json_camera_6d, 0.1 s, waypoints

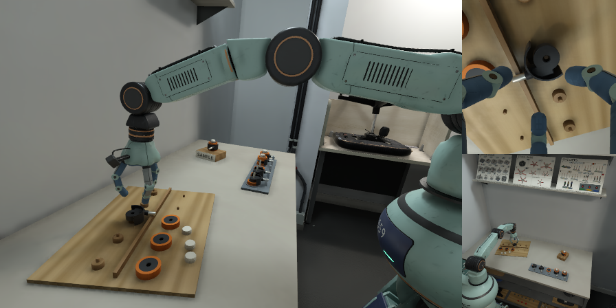R -246 103 615, -14 94 30, -63 -32 71, 60, tips 0 -38 147, 33 19 146, -33 19 147. Base. Camera 391, 9 -95 -29
{"arm": {"position": [-0.246, 0.103, 0.615], "rotation": [-0.764, 0.089, -0.639, -0.630, -0.319, 0.708], "gripper": 0.060, "thumb": [0.000, -0.038, 0.147], "index": [0.033, 0.019, 0.146], "middle": [-0.033, 0.019, 0.147]}, "base": [0.000, 0.000, 0.000]}

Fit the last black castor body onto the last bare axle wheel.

{"arm": {"position": [-0.256, 0.105, 0.606], "rotation": [-0.758, 0.085, -0.647, -0.635, -0.322, 0.702], "gripper": 0.060, "thumb": [0.000, -0.038, 0.147], "index": [0.033, 0.019, 0.146], "middle": [-0.033, 0.019, 0.147]}, "base": [0.000, 0.000, 0.000]}
